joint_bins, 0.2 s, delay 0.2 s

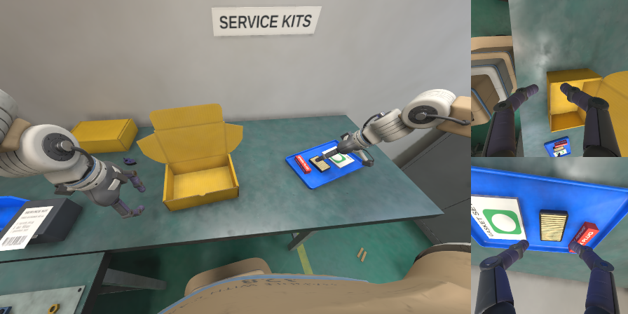R joints 107 79 -117 103 -53 -4 8, 423 -477 863, 41 10 -91, -24 97 0, 68, tips 0 -43 146, 0 42 147. L joints 125 31 -117 128 -59 6 6, 354 179 945, 17 -14 -98, 98 1 17, 36, tips 0 26 146, 0 -26 146. Torso joints 465. Base. Head -14 48. Camera 100 -21 1332, 65 -16 -75, -24 -97 0

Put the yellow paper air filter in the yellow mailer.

120 126 126 126 139 125 126 139 128 128 128 128 128 128 128 128 128 128 128 128 128 73 128 128 128 128 128 128 128 128 128 128 128 128
